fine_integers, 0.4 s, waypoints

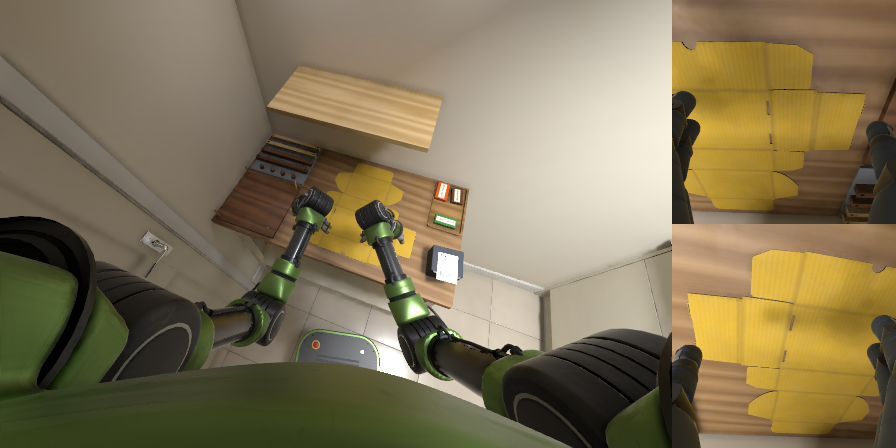R 509 -107 155, 16 3 -99, -3 100 2, 126, tips 0 -75 146, 12 74 147, -12 74 147. L 550 170 155, 15 -7 -99, 33 95 -2, 126, tips 0 75 145, 12 -74 147, -12 -74 147. Base. Head 8 61. Camera 102 11 981, 48 7 -88, 14 -99 0
50895,-10727,15494,-443,29781,401,12610,0,-7485,14559,1151,7363,14674,-1152,7364,14674,54967,17015,15513,4891,29435,-732,12610,0,7519,14543,1151,-7409,14653,-1152,-7409,14653,0,0,0,1371,10653

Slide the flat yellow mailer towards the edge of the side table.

50641,-10746,15603,-444,29751,406,12610,0,-7483,14560,1152,7360,14675,-1151,7360,14675,54715,16995,15641,4891,29408,-716,12610,0,7519,14542,1152,-7410,14652,-1151,-7410,14652,6711,1680,-630,1371,10654
